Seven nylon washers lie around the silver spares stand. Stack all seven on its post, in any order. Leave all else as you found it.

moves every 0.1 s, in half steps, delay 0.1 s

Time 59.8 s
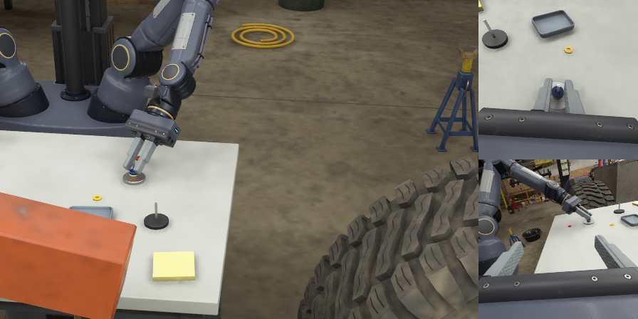C529 R358685643600507504503513401110e296632702 L447710612461562432413500550018e484628714

hold
L499498502500500500512
hold
hold
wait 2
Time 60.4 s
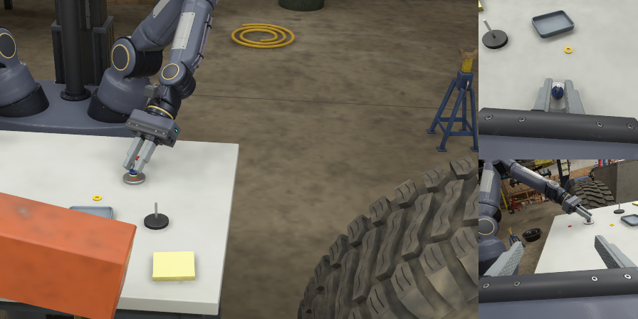C529 R358685643600507504503513401110e296632702 L447710612461562432413500550029e484628714

hold
L499496502
L501480504
L500464513
L500470547
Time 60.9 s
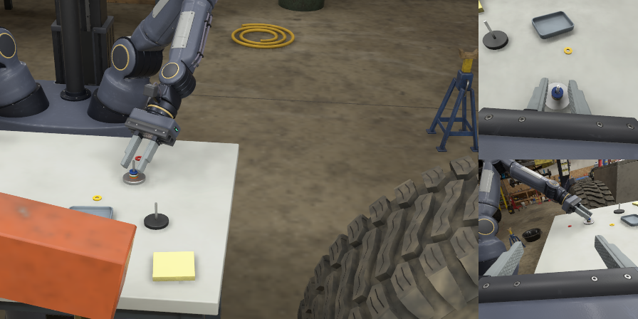C529 R358685643600507504503513401110e296632702 L447707612461562432413500550030e482625717

L501486581
L500510589
L499530580
L500542559
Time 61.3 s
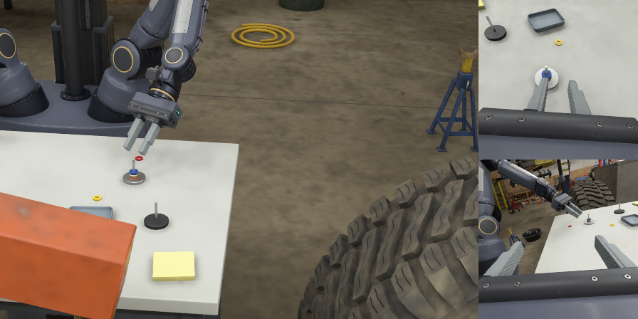C529 R358684643600507504504513401110e296632702 L447706628461562432413500549030e478620729

L502542543
L499534525
L500524513
hold
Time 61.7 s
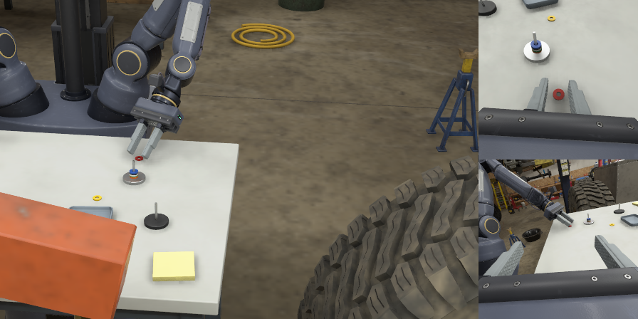C529 R358685643600507504503513401110e296632702 L447714636461562432413500549030e485624730

L499502504
hold
hold
L499500502502500501486
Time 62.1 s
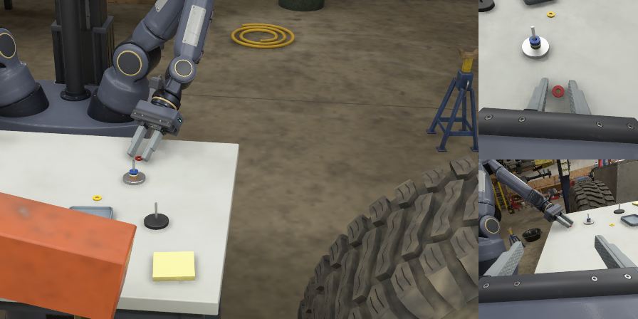C529 R358685643600507504503513401110e296632702 L447715636461562432413500549030e485625730

hold
hold
hold
hold
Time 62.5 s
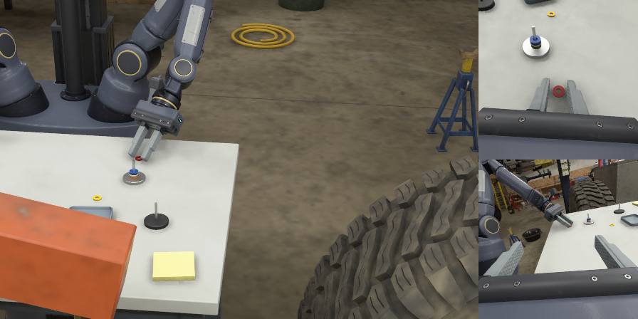C529 R358685643600507504503513401110e296632702 L447715636461562432413500550018e484624730

hold
L500492500
L499474496
L499452478
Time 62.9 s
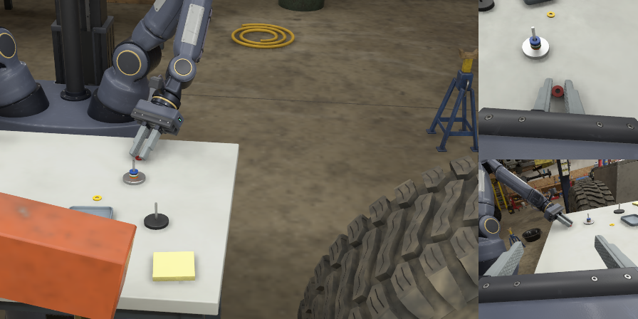C529 R358685643600507504503513401110e296632702 L447713635461562432413499549018e481622730

L499438455
L499440436
L500454428
L499472432498500499500
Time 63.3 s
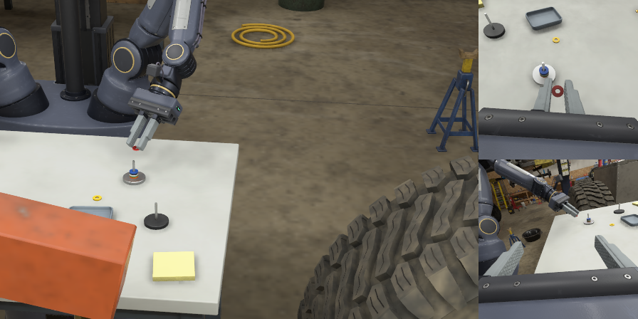C529 R358685643600507504503513401110e296632702 L447702623461562432413500550018e477620726

L498488440
L500502458
L500508477
L501508490
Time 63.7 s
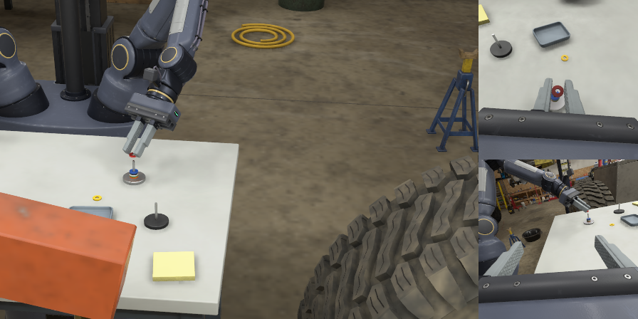C529 R358685643600507504503513401110e296632702 L447701613461562432413500550018e480623718

L501504498
hold
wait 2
L499500502
L499504504
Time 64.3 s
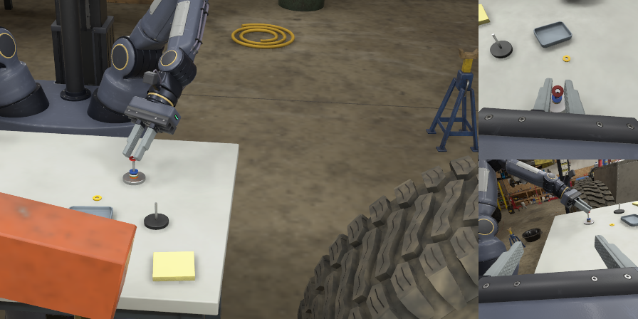C529 R358685643600507504503513401110e296632702 L447702612461562432413500550018e480624718

L499506504
L499506502
L499508502
L501512503
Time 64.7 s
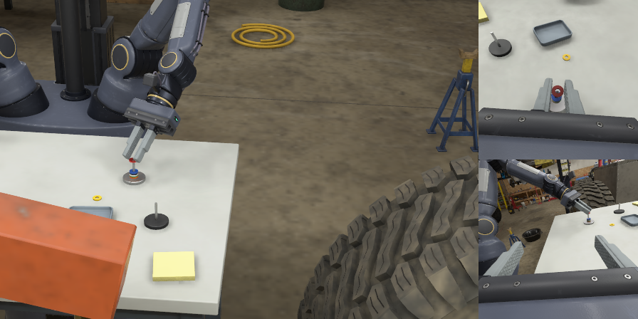C529 R358685643600507504503513401110e296632702 L447704612461562432413500550018e481625717

L501518503
L499522502
L499520502
L499512502
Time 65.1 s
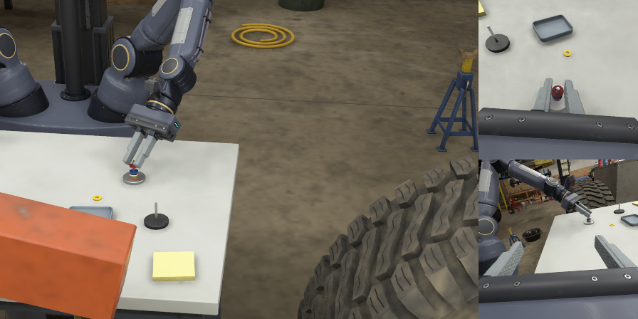C529 R358685643600507504503513401110e296632702 L447708612461562432413500550018e484627715

hold
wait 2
L501498503500500500512
hold
hold
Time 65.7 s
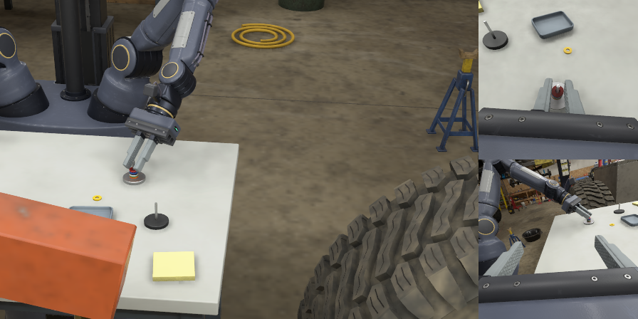C529 R358685643600507504503513401110e296632702 L447709612461562432413500550018e484627715

hold
hold
hold
L498490499500498500500
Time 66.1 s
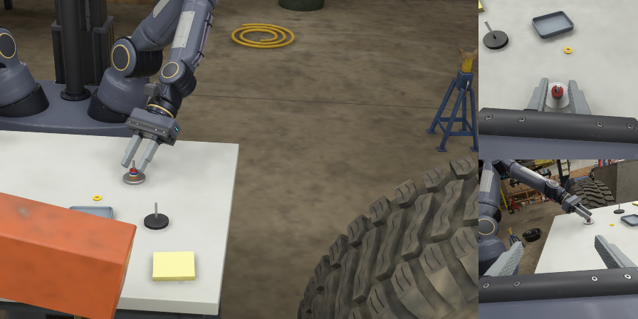C529 R358685643600507504503513401110e296632702 L447709612461562432413500550030e484627715

L497474497500494500500
L491468490500486500500
L485476482500474500500
L480486478500468500500
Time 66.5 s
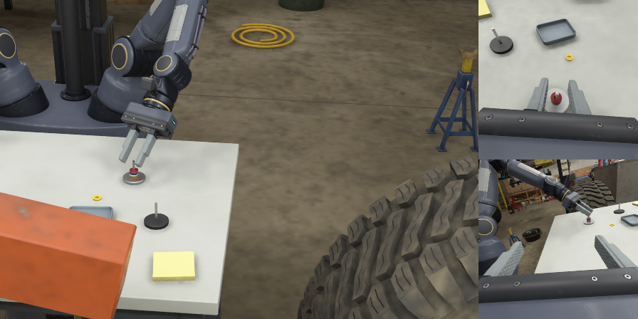C529 R358685643600507504503513401110e296632702 L445704610469562428408500540030e477623715

L481494481498472499500
L485498484498476499500
L487500483500476500500
L483500481500474500500
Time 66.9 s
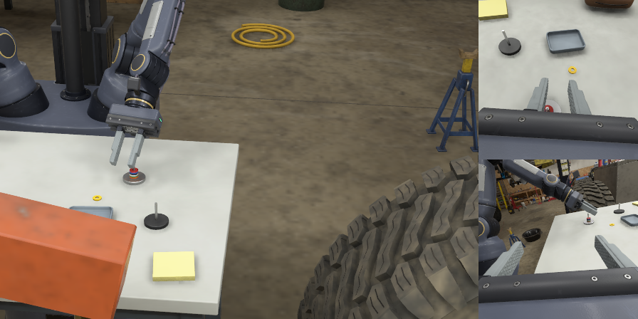C529 R358685643600507504503513401110e296632702 L442704605483562423402500521030e465619710

L482502479498474499500
L481506476498470499500
L480512474498466499500
L475516470498464499500
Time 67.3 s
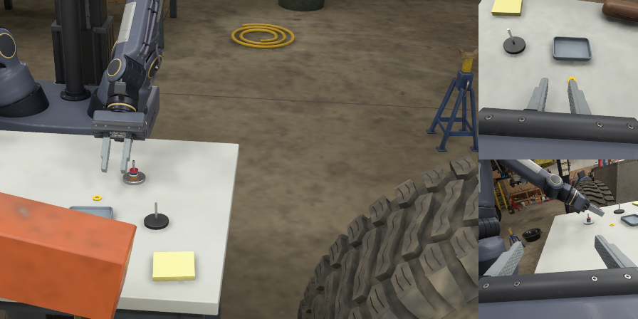C529 R358685643600507504503513401110e296632702 L438705600501561421400500499030e446617703

L475520468498464499500e374518459
L476524472499470497500
L481532476498478499500
L485532482498486499500
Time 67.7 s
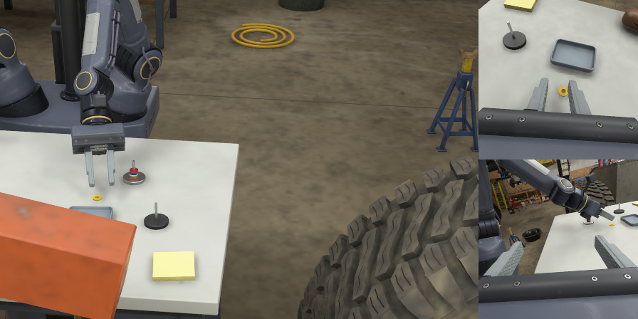C529 R358685643600507504503513401110e296632702 L432711593519560422403500477030e423621695

L493528491500494500500
L497518497
hold
hold
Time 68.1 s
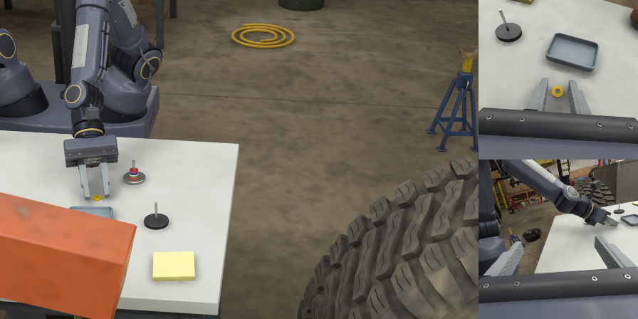C529 R358685643600507504503513401110e296632702 L431715591521560423403500474030e421624692

hold
L499500502500500500486
hold
hold
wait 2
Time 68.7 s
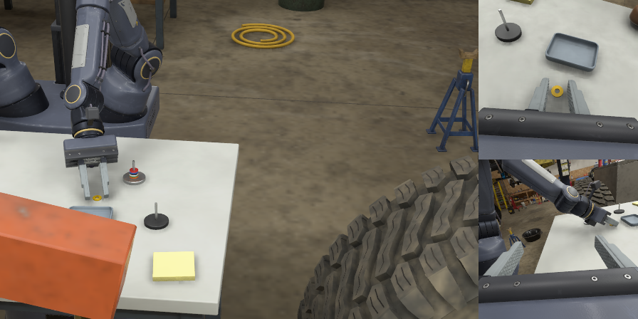C529 R358685643600507504503513401110e296632702 L431715591521560423403500474018e421624692

hold
L505490504
L507472509
L517452523e499476540
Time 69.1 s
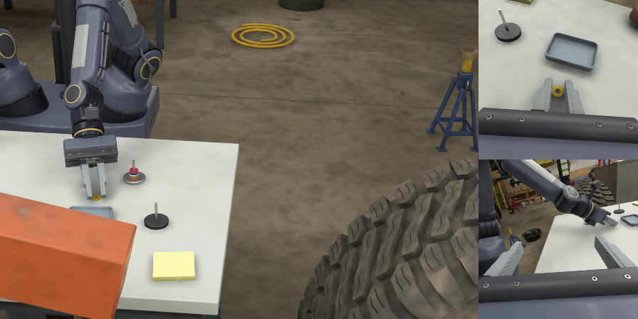C529 R358685643600507504503513401110e296632702 L431714592521560423403500474018e421623694

L536438542
L549440558
L556456564
L552476561
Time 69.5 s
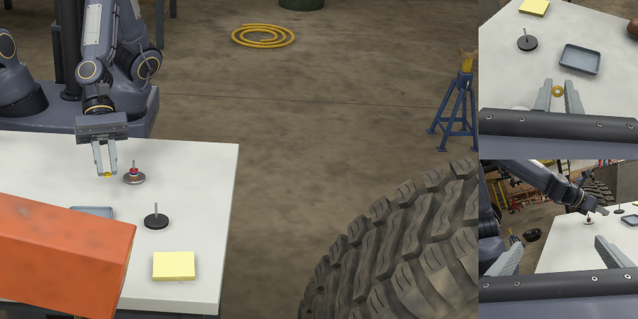C529 R358685643600507504504513401110e296632702 L439702601521560423403500474018e430615708

L545490552
L533502537
L521512524
L510512512
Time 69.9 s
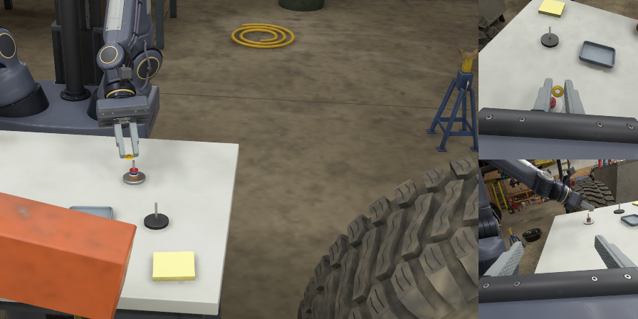C529 R358685643600507504503513401110e296632702 L448701611521560423403500474018e440612714

hold
hold
hold
L501502504
L501504504
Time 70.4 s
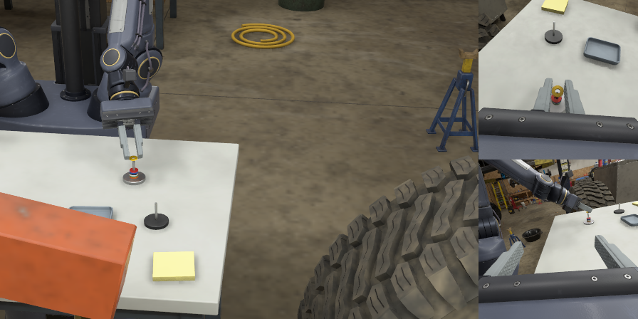C529 R358685643600507504503513401110e296632702 L448702612521560423403500474018e440612714

L501506503
L499508502
L499510502
L501512503
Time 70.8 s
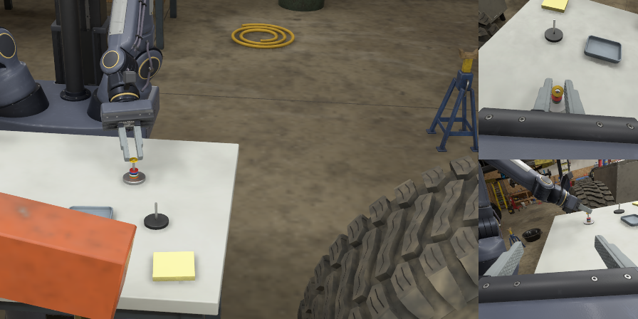C529 R358685643600507504503513401110e296632702 L448704612521560423403500474018e441613712

L499514502
L501518503
L501514503
L501510503
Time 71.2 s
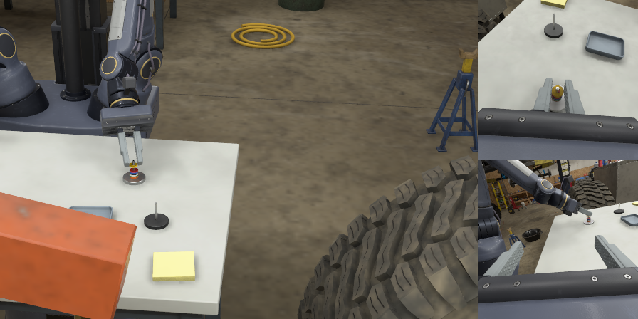C529 R358685643600507504503513401110e296632702 L448707612521560423403500474018e442614710

hold
hold
hold
L500500500500500500526
hold
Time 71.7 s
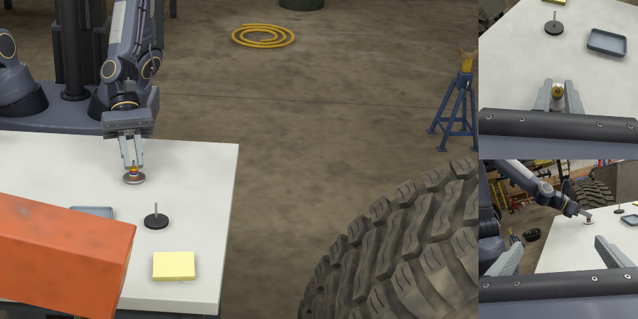C529 R358685643600507504503513401110e296632702 L448708612521560423403500474018e442614709

L501498503
hold
hold
hold
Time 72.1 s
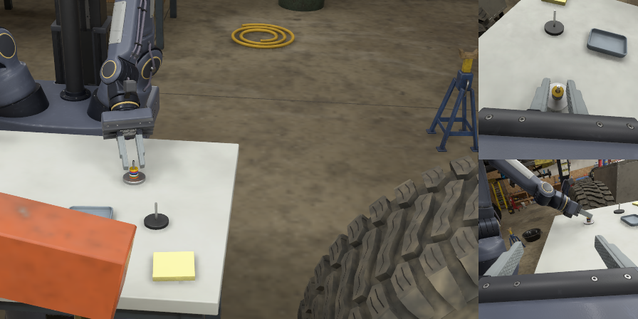C529 R358685643600507504503513401110e296632702 L448708612521560423403500474039e442614709

hold
hold
L499492502
L499478504
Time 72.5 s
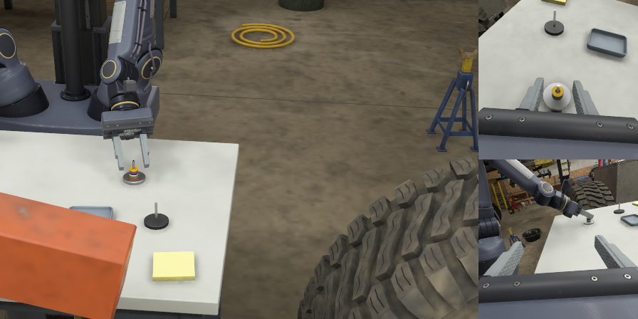C529 R358685643600507504503513401110e296632702 L448708612521560423403500474044e442614709

L498464512504500501500e477488534
L499456521506498502500e475484546
L495452526506500502500e503486552
L497452533508500503500e550492556
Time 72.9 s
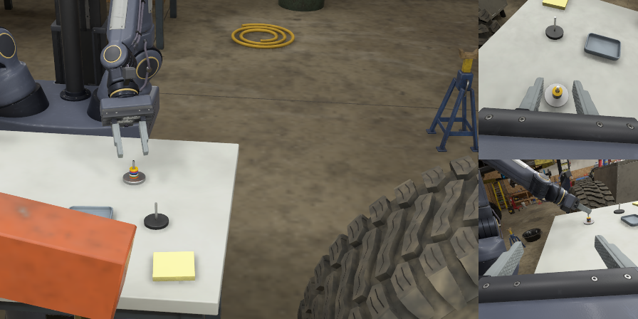C529 R358685643600507504504513401110e296632702 L448699616520563425404500474044e440611719

L494446547512500502500
L490440558516500503500
L487444559514500503500
L491452550509500503500
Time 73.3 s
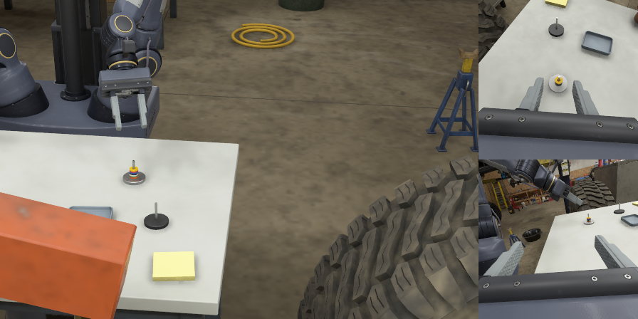C529 R358685643600507504504513401110e296632702 L446687627519570431404500474044e460612733

L494462536
L497476520503500499500
L499488510
hold
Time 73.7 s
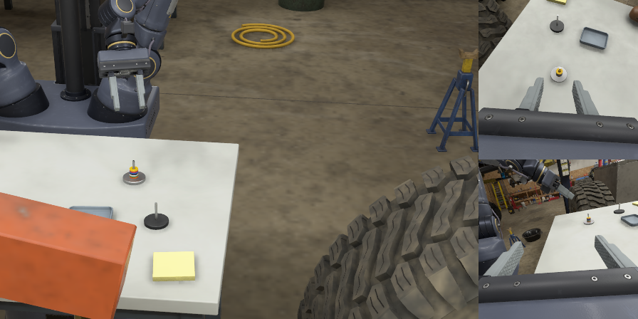C529 R358685643600507504503513401110e296632702 L445682632518572433403500474044e468615737

hold
hold
hold
hold
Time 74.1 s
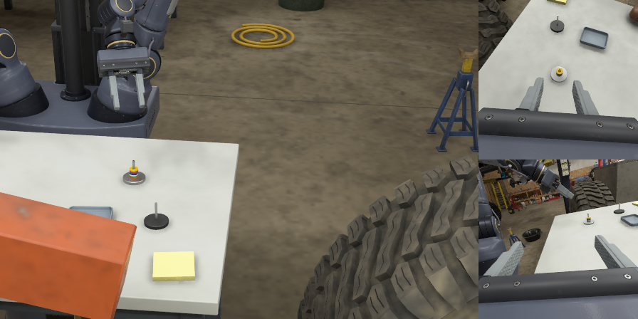C529 R358685643600507504503513401110e296632702 L445682632518572433403500474044e468615737

hold
hold
hold
hold
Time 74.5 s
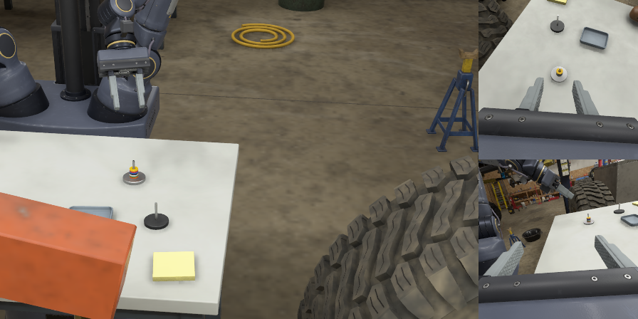C529 R358685643600507504503513401110e296632702 L445682632518572433403500474044e468615737

done
